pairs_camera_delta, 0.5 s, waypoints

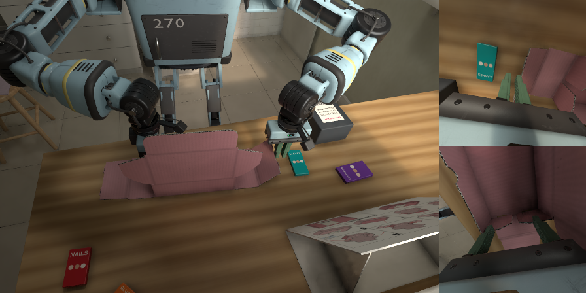R -184 31 746, -4 65 76, 13 76 -64, 82. L 181 20 798, -3 64 77, -99 8 -10, 11. Base. Camera 683, 3 -64 -77

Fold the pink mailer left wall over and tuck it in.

R: position x=-2 y=+5 z=+6 rotation rx=+0.1 ry=+0.1 rz=+0.0 grip=+1 | L: position x=-58 y=-37 z=-55 rotation rx=+0.2 ry=+0.2 rz=+0.1 grip=+39 | base forward=+0 left=+0 turn_left=+0.0
